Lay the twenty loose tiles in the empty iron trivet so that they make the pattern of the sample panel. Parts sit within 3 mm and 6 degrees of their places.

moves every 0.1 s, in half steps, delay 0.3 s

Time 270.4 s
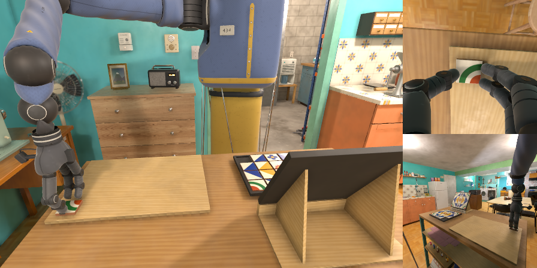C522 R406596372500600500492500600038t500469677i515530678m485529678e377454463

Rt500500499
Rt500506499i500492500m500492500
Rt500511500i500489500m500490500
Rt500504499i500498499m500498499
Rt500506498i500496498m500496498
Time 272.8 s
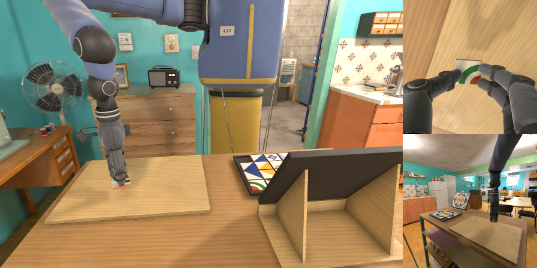C522 R439586388500600499456501590029t500474676i515525678m485525678e379446462

R616496552502464498500
R616498554502464498500e546502449
R614498555502462500500e558500440
R614498555500462500500e564504439
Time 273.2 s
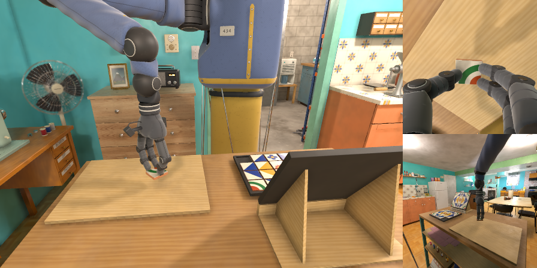C522 R467586401500600499429500570029t500474676i515525678m485525678e385449454

R614498555500464500500e567508440
R614496555502464500500e574510438
R616496554502462500500e580508437
R616498554500462498500e591508439
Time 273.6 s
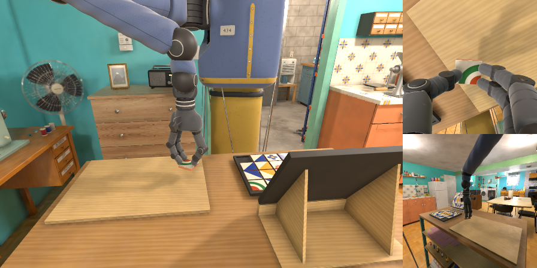C522 R492586413500600499412500547029t500474676i515525678m485525678e399449440

R612502553500464500500e595508440
R605504550502466500500e597514446
R594506545502470500500
R578512538500474500500
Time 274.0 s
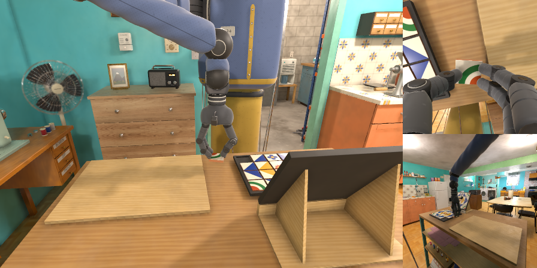C522 R517586425500600499402500520029t500474676i515525678m485525678e419450425

R560516530500480498500
R544518523502486498500
R530514514500490498500
R518510508
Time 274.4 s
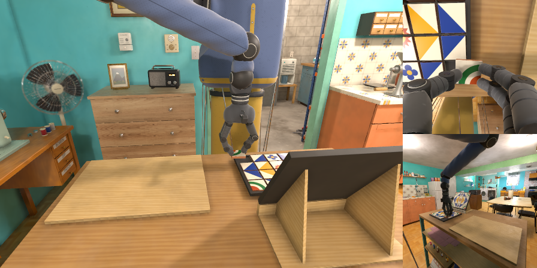C522 R537588434500600500400500498029t500474676i515525678m485525678e441454414

R510506506500498500500
hold
hold
hold
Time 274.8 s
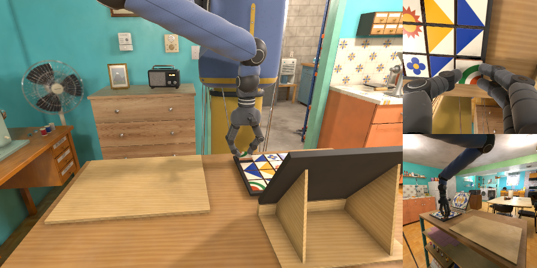C522 R542592436501600500400501492029t500474676i515525678m485525678e448458411

R502502500
R504508499500502500500
R504510501
R502508502
R502506502
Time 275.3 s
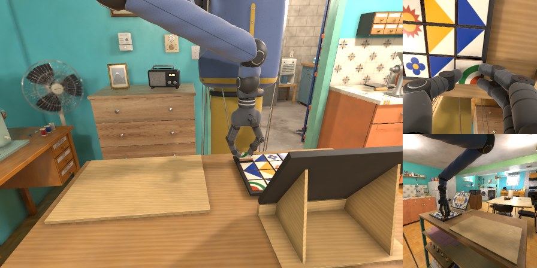C522 R542593436501600500400501492029t500474676i515525678m485525678e449459411

R500506502
R501506504
R503504503
hold
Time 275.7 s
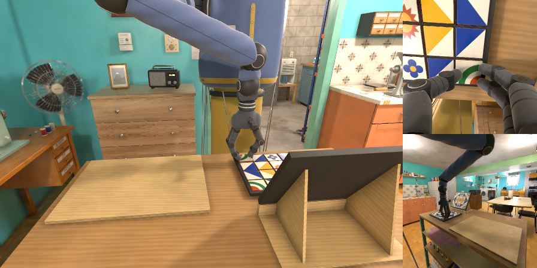C522 R542595436501600500400501492029t500474676i515525678m485525678e449461411

hold
R502500502
Rt500510496i500493497m500492497
Rt500502499i500499499m500499499
Rt500497500i500503500m500503500
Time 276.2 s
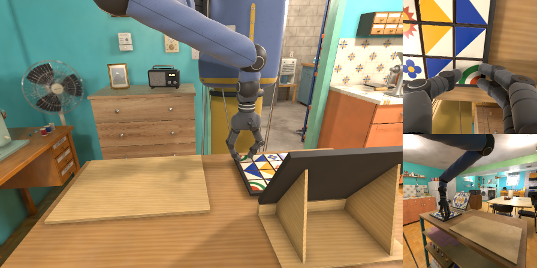C522 R542596436501600500400501492029t500474676i515525678m485525678e449462411

Rt500496500i500504500m500504500
hold
R502496502
R502490502
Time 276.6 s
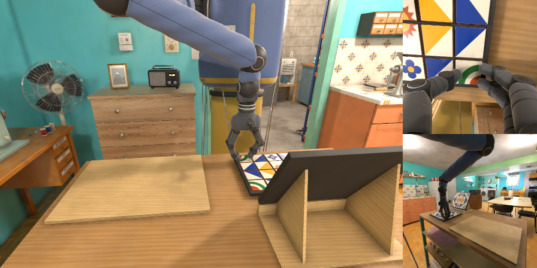C522 R542596436501600500400501492030t500474676i515525678m485525678e449462411

R500482502t500495500i500504500m500504500
R492468502m500504500e487468505
R482454502
R467448499
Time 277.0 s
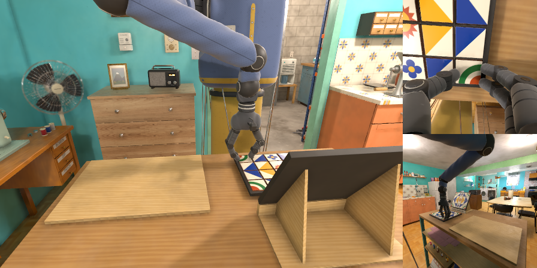C522 R542596436501600500400501492036t500470676i515529678m485529678e449461411

R453450500
R438452499
R431454501
R424458500
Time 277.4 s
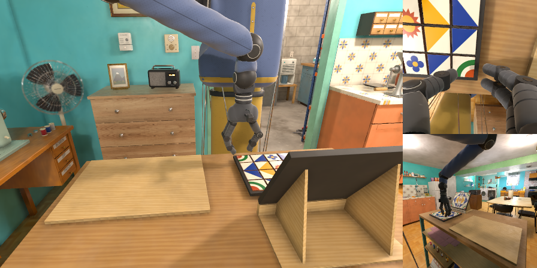C522 R538587436501600500400501492045t500466676i515532678m485532678e444453413

R422462501e414462556
R426466500
R431468501
R436472500
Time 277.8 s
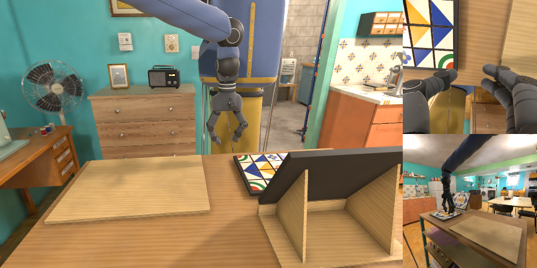C522 R522577436501600500400501492045t500466676i515533678m485533678e426444422

R447482499
R463488500
R478490501
R492494502
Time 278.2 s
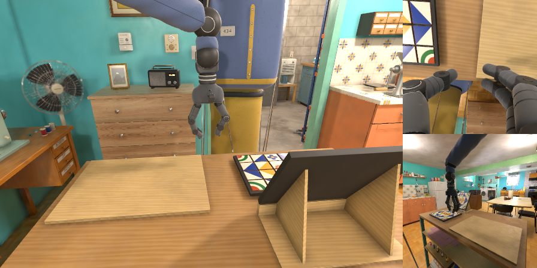C522 R506570435501600500400501492045t500466676i515533678m485533678e408438434

R500496502
R502498502
hold
hold
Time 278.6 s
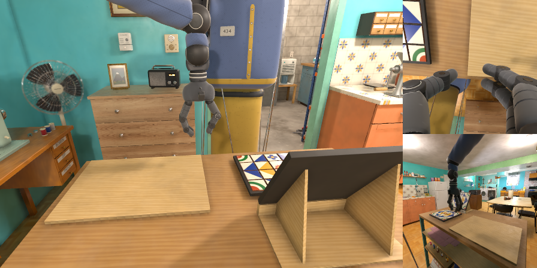C522 R500569435501600500400501492045t500466676i515533678m485533678e402437439

hold
hold
hold
hold
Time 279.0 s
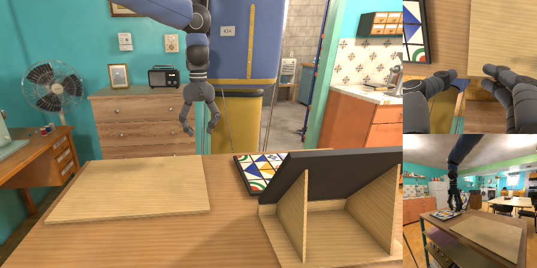C522 R500569435501600500400501492045t500466676i515533678m485533678e402437439

hold
hold
hold
hold
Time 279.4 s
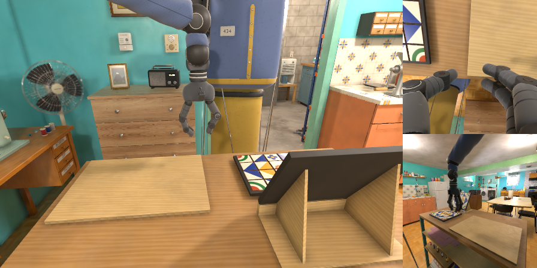C522 R500569435501600500400501492045t500466676i515533678m485533678e402437439

done
